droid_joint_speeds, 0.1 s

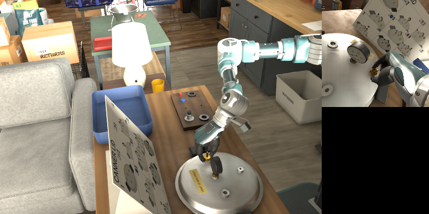R joints 87 32 -95 98 50 -71 75, 611 -34 63, 0 0 -100, 100 -1 0, 10, tips 11 28 124, 19 62 126, 6 45 70, -10 42 62, -21 41 56. Torso joints 613. Base. Camera 988 662 829, -25 -79 -57, -94 34 -6

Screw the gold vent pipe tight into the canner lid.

[0.00, 0.00, 0.00, 0.00, 0.00, 0.00, 0.00, 1.00, 0.014, 0.000, -0.001, 0.000, 0.000, 0.000, 0.000, 0.000, 0.000, 0.000, 0.000, 0.000, 0.000, 0.000, 0.000, 0.000, 0.000, 0.000, 0.00]
